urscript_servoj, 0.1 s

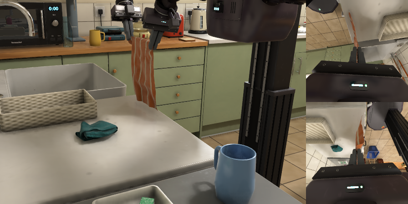R joints 107 92 -95 125 -80 29 36, 364 -278 1095, 5 50 -87, -100 -4 -8, 2. L joints 98 33 -88 122 -61 6 80, 375 -57 1096, 3 -50 -87, 97 -19 15, 3. Torso joints 791. Base. Camera 848 890 1258, -43 -85 -32, -90 44 2
servoj([1.8736, 1.6049, -1.6555, 2.1810, -1.3943, 0.5115, 0.6230]) # right
rq_move(249) # right
servoj([1.7154, 0.5729, -1.5394, 2.1300, -1.0710, 0.1101, 1.3951]) # left
rq_move(248) # left
set_torso([0.791])
set_base([0.000, 0.000, 0.0000])

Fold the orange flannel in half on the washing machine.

servoj([1.8962, 1.6224, -1.6143, 2.1462, -1.4171, 0.6178, 0.6572]) # right
rq_move(247) # right
servoj([1.6983, 0.6665, -1.4600, 2.1918, -1.0548, 0.1483, 1.5599]) # left
rq_move(246) # left
set_base([0.000, 0.000, -0.0004])
